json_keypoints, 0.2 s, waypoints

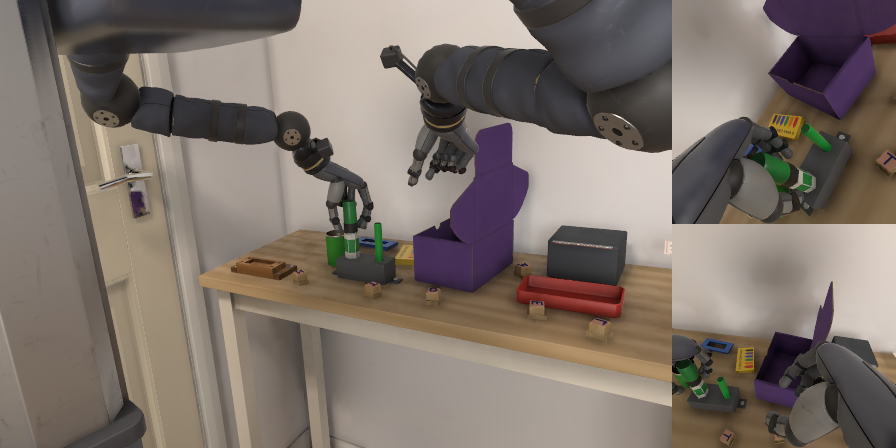R 495 48 231, 0 51 -86, 100 1 0, 19, tips 15 23 124, 16 70 125, 6 44 74, -10 41 66, -22 39 59. L 519 249 113, -1 0 -100, -96 29 1, 37, tips 15 -21 125, 24 -72 126, 6 -72 125, -10 -40 64, -22 -39 59. Base. Camera -193 -458 389, 66 70 -26, 71 -70 -7
{"right": {"points": [495.3, -14.1, 333.7, 475.8, 47.4, 230.7, 514.6, 47.8, 230.8], "thumb": [15.2, 23.0, 124.2], "index": [15.7, 69.7, 125.0], "middle": [5.8, 44.0, 74.4], "ring": [-9.6, 40.6, 65.9], "little": [-21.6, 39.2, 59.5]}, "left": {"points": [519.6, 248.1, 233.3, 491.6, 256.8, 113.5, 545.8, 240.3, 113.1], "thumb": [15.0, -20.8, 124.6], "index": [23.7, -72.4, 125.5], "middle": [6.1, -72.5, 125.5], "ring": [-9.8, -40.1, 63.8], "little": [-21.5, -39.0, 59.2]}, "base": [0.0, 0.0, 0.000]}

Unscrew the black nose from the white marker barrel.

{"right": {"points": [496.0, -14.5, 332.6, 476.5, 47.5, 229.9, 515.3, 47.8, 230.0], "thumb": [15.3, 23.1, 124.2], "index": [15.0, 69.8, 125.7], "middle": [6.6, 44.0, 74.7], "ring": [-9.7, 40.0, 65.9], "little": [-21.1, 39.2, 59.8]}, "left": {"points": [520.6, 251.4, 234.8, 501.9, 272.8, 114.9, 538.9, 230.6, 114.7], "thumb": [14.8, -20.7, 124.6], "index": [23.7, -72.4, 126.1], "middle": [6.1, -72.5, 125.4], "ring": [-9.8, -40.2, 65.2], "little": [-20.9, -39.6, 58.7]}, "base": [-0.2, 0.0, 0.000]}
